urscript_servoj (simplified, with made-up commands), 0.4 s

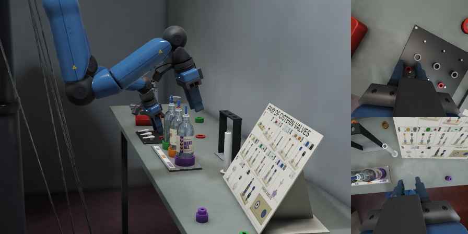R joints 7 2 123 4 -106 -9, 486 -249 1091, 34 2 -94, 7 -100 0, 32. L joints 28 13 64 5 -57 -15, 521 431 844, 33 9 -94, 26 -97 0, 33. Torso joints 845. Base. Camera 49 -1604 1383, 26 94 -23, 97 -26 2
right: servoj([0.1152, 0.0419, 2.1459, 0.0612, -1.8491, -0.1540])
right: rq_move(167)
left: servoj([0.4898, 0.2187, 1.1217, 0.0930, -1.0006, -0.2658])
left: rq_move(166)
set_torso([0.845])
set_base([0.000, 0.000, 0.0000])

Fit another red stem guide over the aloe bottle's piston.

left: servoj([0.4908, 0.2182, 1.1206, 0.0934, -0.9997, -0.2671])
left: rq_move(225)
set_base([0.000, 0.000, -0.0001])
